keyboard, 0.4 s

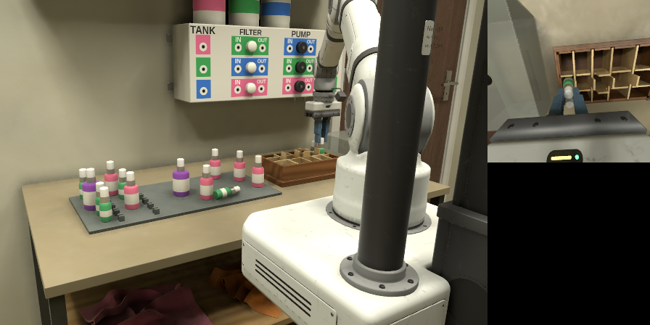R 257 274 1310, 0 100 -1, -86 0 -51, 17. Base. Camera 382, 0 26 96, 100 -2 0

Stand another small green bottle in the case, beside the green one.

> f14 s1 x17
